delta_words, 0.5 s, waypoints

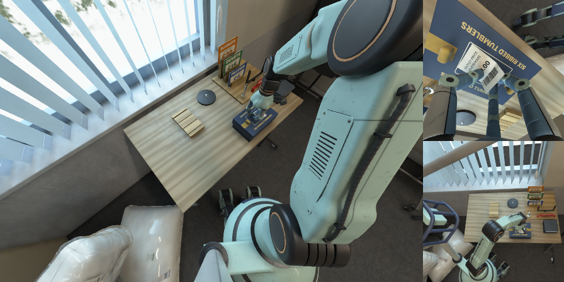R 213 584 408, -5 100 -8, -70 -9 -71, 16, tips 0 -28 147, 8 5 147, -9 5 147. Base. Camera 690, 0 91 42, 100 0 0

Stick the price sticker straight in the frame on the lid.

R left 3 up 7 near 2 ccw 3 close 1t500500500i500500500m501500500 B500500500
